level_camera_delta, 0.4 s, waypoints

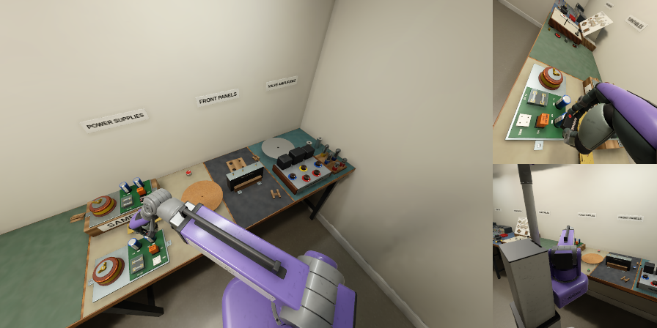R -394 667 269, 0 100 2, -100 1 -4, 24, tips 15 26 122, 24 65 123, 7 65 123, -8 28 65, -17 31 56. Base. Camera 836, 0 72 70, 100 0 0

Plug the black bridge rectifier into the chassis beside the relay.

R497574432498456500485t503516496i499491498m500492497r500501498l501500501 B500500500
